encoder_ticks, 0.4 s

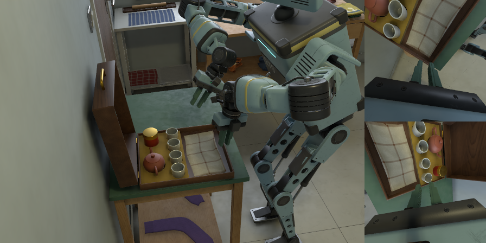R joints 132 9 -107 119 -115 77 26, 443 25 190, 56 7 -82, 83 -2 56, 21. L joints -36 130 51 135 82 -65 4, 394 226 143, 19 1 -98, -96 -21 -19, 16. Torso joints 433. Base. Camera 716 1179 998, -14 -79 -60, -97 22 -6
3554,2152,829,3404,740,2928,2339,21,1643,3522,2626,3587,2976,1310,2098,16,433,0,0,2048

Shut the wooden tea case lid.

3621,2191,836,3334,657,2861,2237,21,1713,3480,2660,3546,3120,1239,2133,16,430,0,0,2048
